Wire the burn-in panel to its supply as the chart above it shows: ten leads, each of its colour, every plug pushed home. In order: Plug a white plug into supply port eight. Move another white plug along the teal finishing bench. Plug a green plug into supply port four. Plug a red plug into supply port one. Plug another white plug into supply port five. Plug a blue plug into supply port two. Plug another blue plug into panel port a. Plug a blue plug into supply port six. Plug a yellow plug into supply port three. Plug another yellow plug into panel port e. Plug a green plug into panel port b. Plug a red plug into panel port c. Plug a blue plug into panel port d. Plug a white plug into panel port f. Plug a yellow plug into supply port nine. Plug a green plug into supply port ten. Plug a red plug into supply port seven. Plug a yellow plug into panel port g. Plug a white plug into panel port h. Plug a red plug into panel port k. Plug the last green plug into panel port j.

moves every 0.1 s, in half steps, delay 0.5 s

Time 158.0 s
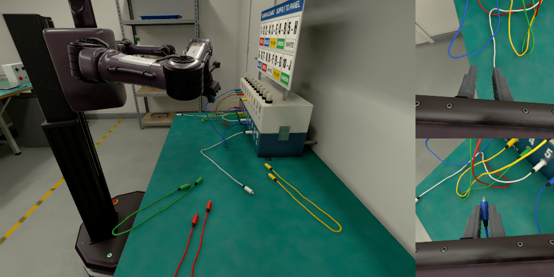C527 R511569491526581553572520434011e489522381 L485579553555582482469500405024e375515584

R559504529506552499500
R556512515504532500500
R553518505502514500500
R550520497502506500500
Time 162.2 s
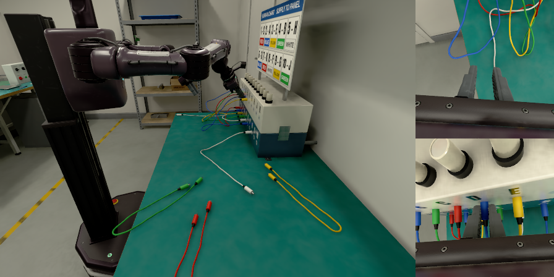C527 R548571507557578526501531405011e492518415 L485579553555582482469500405024e374515584

hold
hold
hold
Re497524506
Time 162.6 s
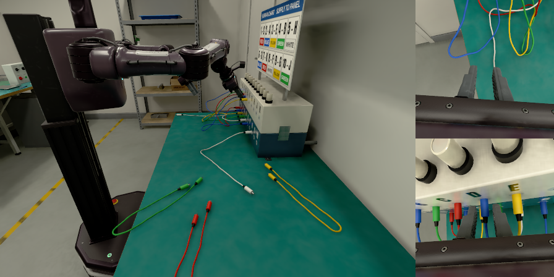C527 R547571506556578526501531405024e492518415 L485579553555582482469500405024e374515584

Re493552509
Re491558509
Re487556513
R498498498e485556515
Re483552516
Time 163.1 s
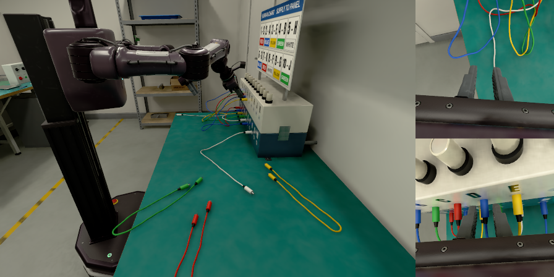C527 R547571506556578526501531405024e492518415 L485579553555582482469500405024e375515584

Re480552518
Re476552520
Re476550518
Re474546519
